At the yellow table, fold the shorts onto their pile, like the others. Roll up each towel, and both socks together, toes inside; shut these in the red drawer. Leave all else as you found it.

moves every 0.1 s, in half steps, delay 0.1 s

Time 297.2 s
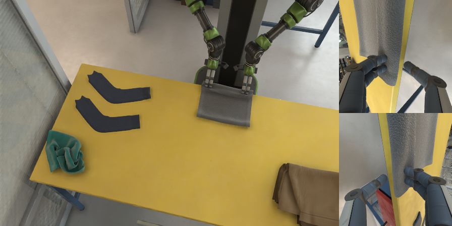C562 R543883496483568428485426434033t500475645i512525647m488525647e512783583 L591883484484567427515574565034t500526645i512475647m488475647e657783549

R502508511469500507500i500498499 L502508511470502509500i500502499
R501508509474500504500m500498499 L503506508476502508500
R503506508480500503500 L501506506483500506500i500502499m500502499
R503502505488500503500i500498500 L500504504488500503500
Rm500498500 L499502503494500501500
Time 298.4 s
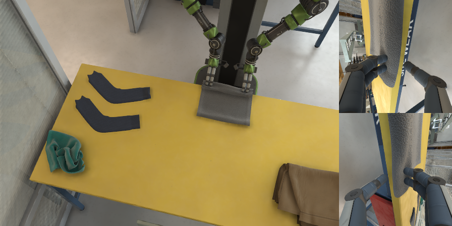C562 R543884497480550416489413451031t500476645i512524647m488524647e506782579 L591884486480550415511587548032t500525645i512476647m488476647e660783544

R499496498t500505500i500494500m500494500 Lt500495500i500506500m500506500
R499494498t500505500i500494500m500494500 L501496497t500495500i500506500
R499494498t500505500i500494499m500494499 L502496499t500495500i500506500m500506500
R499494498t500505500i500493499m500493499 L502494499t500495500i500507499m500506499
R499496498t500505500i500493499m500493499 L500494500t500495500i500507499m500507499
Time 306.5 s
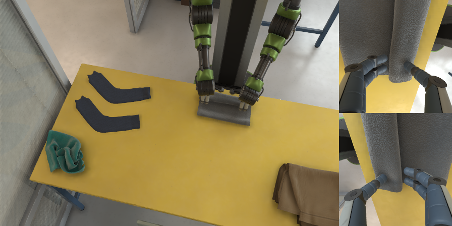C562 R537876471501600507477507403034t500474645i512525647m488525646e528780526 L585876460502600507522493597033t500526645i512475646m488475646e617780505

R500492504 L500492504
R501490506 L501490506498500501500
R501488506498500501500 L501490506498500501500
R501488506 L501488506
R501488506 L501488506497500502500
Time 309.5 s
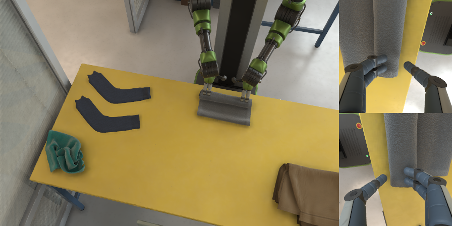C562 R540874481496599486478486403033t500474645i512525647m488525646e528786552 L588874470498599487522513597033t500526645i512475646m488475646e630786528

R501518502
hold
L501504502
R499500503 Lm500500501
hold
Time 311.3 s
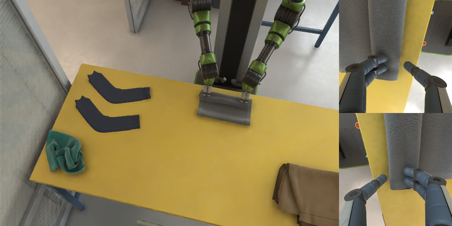C562 R539878481496599486478486403033t500474645i512525646m488525646e528786551 L588878470497599486522514596033t500526645i512476647m488475647e629786527

R506500529499502498500 L506502529i500500499
R509500532i500499500 L509502532498500501500
R507502533 L509502532
R508502528498500501500i500499499 L508502528498500501500m500501500
R506502525496500500500m500499499 L506502525497500502500
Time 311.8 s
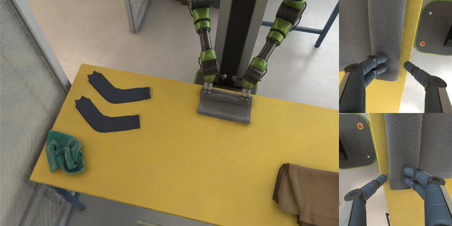C562 R541878486497599486477485404033t500474645i512525647m488525647e527787556 L589878475497599486522515596034t500526645i512475646m488475646e632787532

R506502520491500501500 L506504520490500504500
R504504518485500502500 L503504517484500505500i500501500
R503506517478500507500 L503506517477500505500
R503508517472500508500 L503508517471500506500
R505508516468500509500 L505508516469500507500m500502501
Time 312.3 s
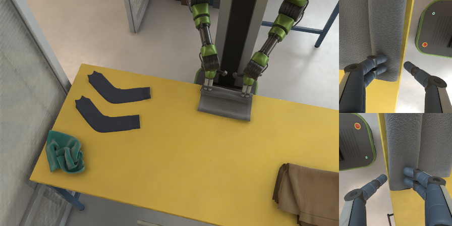C562 R542878490495597478478478405033t500474645i512524647m488524646e526787564 L590879479494597478522523595034t500526645i512475646m488475646e637787539

R503508517467500507500 L504508514468500509500
R502508515467500507500 L504508514468500509500i500502501
R504508514467500507500 L504508514468500509500
R504508514468500509500 L505510516468500509500
R504508514468500509500m500500499 L504510514466500510500
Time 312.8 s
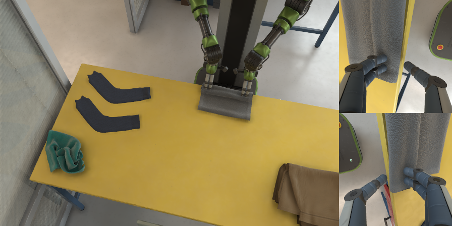C562 R542880493490589456480455413033t500474645i512524647m488524647e522785576 L590880482490589456520545587034t500526645i512475647m488475647e646785547

R504510514467500507500m500501500 L502510515466500510500i500502499m500502499
R502510515465500508500m500500501 L504510514466500510500
R502510515465500508500m500499500 L504510514468500509500
R503508512466500510500i500500499 L503510512468500509500m500502499
R503508512468500509500i500500499 L503510512468500509500
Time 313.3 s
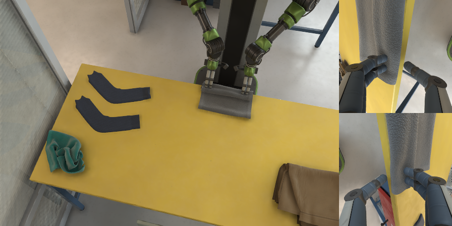C562 R543882495484573434483432429034t500474645i512524647m488525647e513783584 L591882484485573434516568572033t500526645i512475647m488475647e656783550

R504508510468500509500i500499500 L503510512468500509500
R504508510469500507500i500500501m500499500 L502508511468502509500
R502508511471500506500 L502508511470502509500
R503506508474500504500i500499500 L503506508476500508500
R503506508480500503500m500498500 L501504506483500506500i500502499
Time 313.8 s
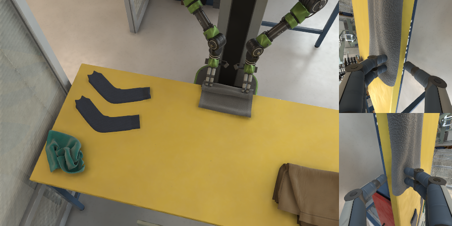C562 R543883497481557420487418444034t500474645i512525647m488525647e508782582 L591883485481557420513582555033t500526645i512475647m488476646e661782547

L500502504m500502500
hold
hold
hold
Ri500498500
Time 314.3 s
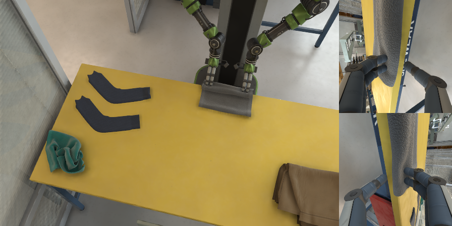C562 R543883497480550416488413452033t500474645i512525647m488525647e506782579 L591883486480550416511587549033t500526645i512476646m488476647e661782544

hold
hold
Li500501500
R499500498
hold
Ri500499499
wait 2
R500498500t500505500i500495500m500494500 L500500500t500496500i500505500m500506500
Ri500496500 L499498498m500505500
R500496500i500496500 L499496498499500498500t500496501i500505500m500506500
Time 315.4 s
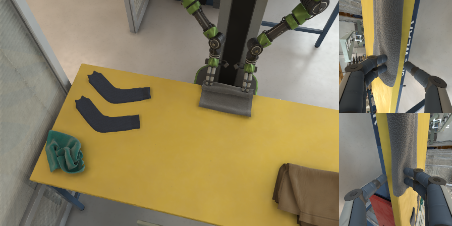C562 R543883497480550416488413451031t500475645i512524646m488523647e506782579 L591883486480550416511587549032t500525645i512476647m488476647e661782544

R500496500t500505500i500495500m500494499 L499496498t500496501i500506500m500506500
R499496498m500493499 L499496498t500496500m500506499
R499496498500498500500t500505500i500495500 L499496498t500494499i500506499m500507499
R499496498t500505500i500495500m500494500 L499494498t500494499i500507499m500507499
R500496500t500505500i500494500m500494500 Lt500495500m500507499
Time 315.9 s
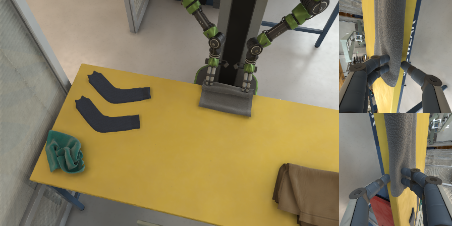C562 R543882497480550416488413451018t500483645i512518647m488517647e506782580 L591882486480550415511587548018t500517645i512481647m488482647e661782544

R500496500t500505500i500494499m500493499 L500496500t500496500i500506499m500507499
R500496500501500502500t500505500i500493499m500492499 L502496499t500496500i500506499m500507499
R499496498t500505500i500493499m500492499 L502496499t500495500i500506499m500507499
R501496497t500506500m500492499 L501496497t500495500i500506500m500508499
Rt500502499i500493499m500497498 Lt500494500i500507500m500508499
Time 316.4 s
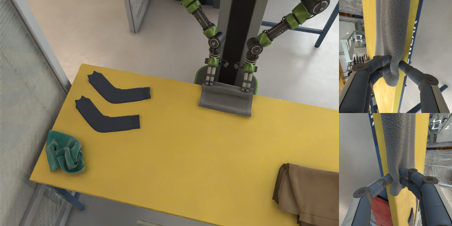C562 R543882496481550416489413451010t500487646i512515648m488514648e506782581 L591882485480550415511587548011t500513646i512485647m488485648e662782544

R500498500i500492499 L500498500t500499499i500508499m500503498
Lt500497498i500505498m500505498
Rt500503499i500496498 Lt500490496i500509496m500510496
Rt500509496i500492496m500492497 Lt500483493i500513494m500515494
Rt500515493i500488494m500487495 Lt500480491i500517493m500518493
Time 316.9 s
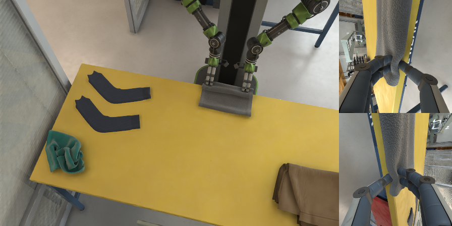C562 R543881496480550416489413451010t500486646i512512648m488515648e506782581 L591881485480550415511587548009t500513646i512486648m488486648e662782545

Rt500518492i500484493m500484494
L500500500
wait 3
R500496500504500500500 L500496500505500497500
R499492498511500498500 L499492498511500495500
R497484495520500494500 L499484494522498493500
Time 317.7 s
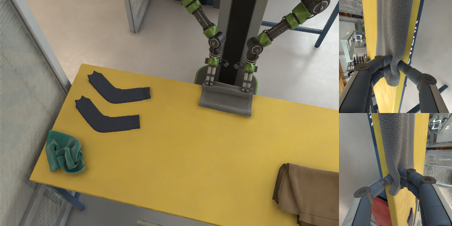C562 R543881496480550416489414451006t500490645i512512647m488513647e506782581 L591881485480550416512587549006t500511646i512487648m488488648e662782545

R497478492528500492500 L499478491529498494500
R497474488534500490500 L497474488535498492500
R496474486537500491500 L496474486537500491500
R497476483539500490500 L494476483539500490500
R497476480539500490500 L494476480540500492500
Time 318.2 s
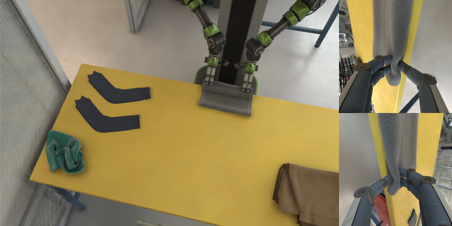C562 R542877495483567427485425435005t500489645i512511647m488512647e510782586 L591877484484567427515574565006t500511646i512487648m488488647e660782551

R495478477539500490500 L493478478540500492500
R494480475539500490500 L494480475540500492500
R494482471539500490500 L492480472539500490500
R494484471539500490500 L493484469539500490500
R493488469540500492500 L493488469540500489500
